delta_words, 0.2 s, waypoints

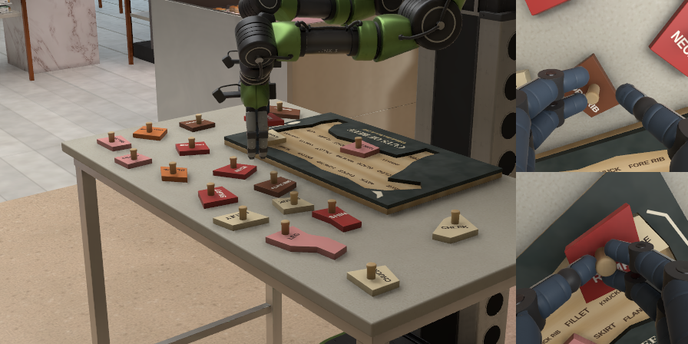R -2 523 1864, 0 99 10, -2 -11 99, 3, tips 0 -11 145, 12 11 147, -12 6 146. L -12 542 1637, 1 100 -8, -7 8 99, 21, tips 0 20 145, 12 -19 147, -12 -19 147. Base. Camera 1475, -1 34 94, 100 2 0

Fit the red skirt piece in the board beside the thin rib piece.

R right 46 down 24 near 30 tipnear 1 ccw 10 close 3t500504499i500492497m500499499 L left 85 down 10 near 65 ccw 7 open 1t500501500i500500500m500499500 B500500500
